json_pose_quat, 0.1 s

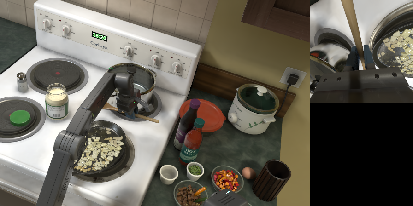R 563 -123 127, 17 -21 -96, -96 17 -21, 15. Camera -393 -292 1060, 75 7 -66, 23 -96 16
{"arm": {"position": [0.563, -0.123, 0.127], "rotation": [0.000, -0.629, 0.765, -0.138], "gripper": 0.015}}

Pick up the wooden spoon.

{"arm": {"position": [0.559, -0.102, 0.174], "rotation": [-0.026, -0.655, 0.729, -0.197], "gripper": 0.000}}
